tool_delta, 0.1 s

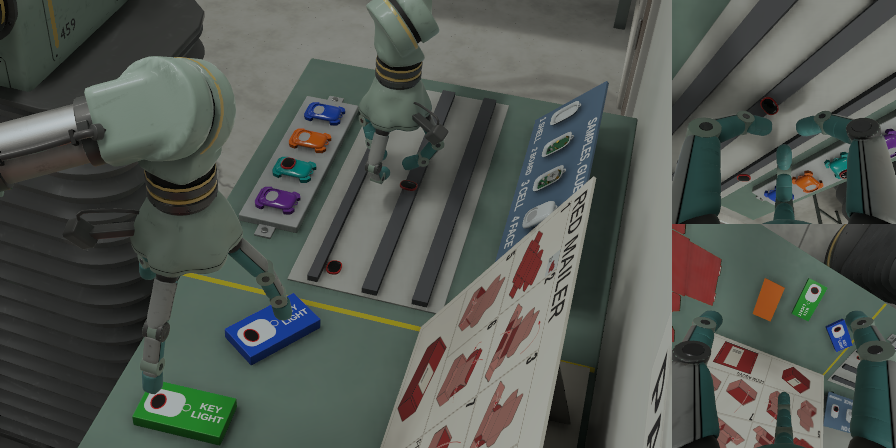R -118 726 687, 0 100 0, 36 0 93, 142, tips 0 -82 147, 71 41 147, -71 41 147. L 93 919 1156, -1 100 0, -45 0 -89, 30, tips 0 23 133, 20 -11 133, -20 -11 133. Camera 946, 1 66 75, 100 -2 0

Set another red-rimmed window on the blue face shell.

R500500500500500500500 L525493507500501493501t500500500i500500500m500500500
